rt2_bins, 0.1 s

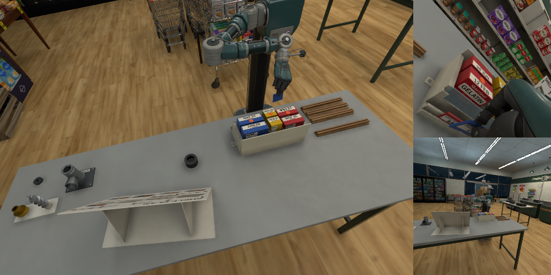R 478 -146 957, 19 -28 -94, 97 -11 23, 0, tips 15 37 125, 17 49 125, 6 45 63, -10 43 56, -22 42 51. Base. Camera 1160 -575 1603, -63 5 -78, 21 97 -11

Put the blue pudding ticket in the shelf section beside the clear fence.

0 131 104 127 127 120 130 255 128 128 128 128 128 128 128 128 128 128 128 128 128 128 128 128 128 128
